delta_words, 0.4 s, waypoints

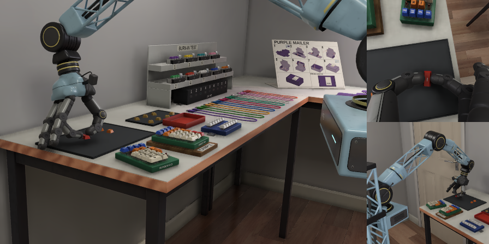R -256 317 1072, 28 93 -25, -65 -1 -76, 11, tips 0 -19 158, 30 111 167, 0 15 159, -30 111 167. Camera 340, 1 24 97, 100 -4 0

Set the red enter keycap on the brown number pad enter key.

R up 11 away 1 ccw 11 close 4t500501500i500500500m500498499r500500500
